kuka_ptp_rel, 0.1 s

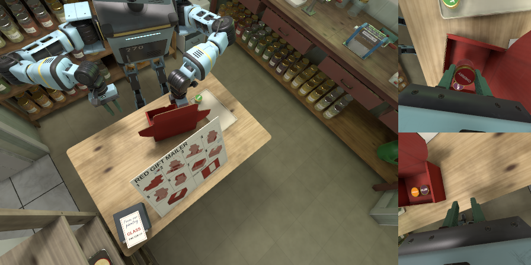R joints 123 62 -83 127 -93 81 -116, 461 -231 147, 33 17 -93, 6 -99 -16, 28. L joints 138 16 -110 87 -68 79 -24, 522 57 120, 0 1 -100, 100 1 0, 43. Torso joints 412. Base. Camera 988 -118 950, -34 24 -91, 38 92 10

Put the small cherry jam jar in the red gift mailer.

L: PTP_REL {A1 -0.68, A2 -0.04, A3 -0.33, A4 0.22, A5 -0.62, A6 -0.68, A7 0.25}
L: GRIP(38.4)
